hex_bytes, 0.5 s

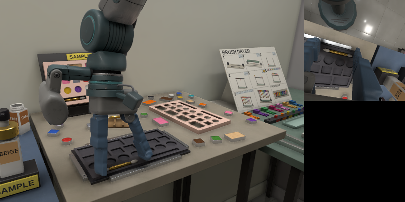R -84 263 403, -1 97 -25, -83 -15 -54, 83. Base. Camera 291, 1 31 95, 100 -2 0

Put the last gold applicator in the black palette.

8007FD79B7FE80580F0F4800800800
